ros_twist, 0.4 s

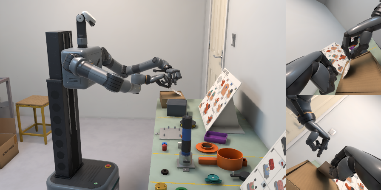R 593 132 126, 71 20 -68, 63 24 74, 0, tips 16 40 123, 24 53 124, 6 53 123, -14 42 56. L 632 219 125, 39 -42 -82, -56 60 -57, 0, tips 24 -42 82, 23 -46 124, 6 -43 75, -13 -40 67. Base. Camera 867 -1695 582, -23 93 -27, 97 24 0

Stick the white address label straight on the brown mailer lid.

right_twist: {linear: {x: -0.023, y: -0.006, z: -0.051}, angular: {x: -0.05, y: 0.17, z: 0.00}}
right_gripper: {position: 0.000}
right_thumb: {thumb_x: 0.000, thumb_y: 0.000, thumb_z: 0.000}
right_index: {index_x: 0.000, index_y: 0.000, index_z: 0.000}
right_middle: {middle_x: 0.000, middle_y: 0.000, middle_z: 0.000}
right_ring: {ring_x: 0.000, ring_y: 0.000, ring_z: 0.000}
left_twist: {linear: {x: 0.021, y: -0.126, z: -0.040}, angular: {x: 0.00, y: 0.00, z: 0.00}}
left_gripper: {position: 0.000}
left_thumb: {thumb_x: 0.000, thumb_y: 0.000, thumb_z: 0.000}
left_index: {index_x: 0.000, index_y: 0.000, index_z: 0.000}
left_middle: {middle_x: 0.000, middle_y: 0.000, middle_z: 0.000}
left_ring: {ring_x: 0.000, ring_y: 0.000, ring_z: 0.000}
cmd_vel: {linear: {x: 0.000, y: 0.000}, angular: {z: 0.000}}
